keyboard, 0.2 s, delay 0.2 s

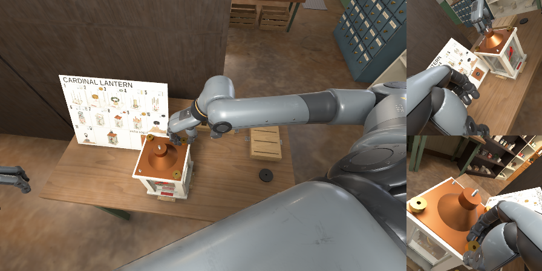R -64 526 318, 1 100 -1, -100 1 5, 15, tips 17 30 123, 25 61 124, 6 63 124, -13 40 59. L -434 425 110, 0 100 -1, -60 -1 -80, 45, tips 17 -16 123, 26 -77 125, 6 -77 125, -13 -40 66. Base. Head -23 57. Camera 1593, 0 84 54, 100 0 0

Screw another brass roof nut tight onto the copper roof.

R> a1 w1 e24 x15 ring 0 1 -2
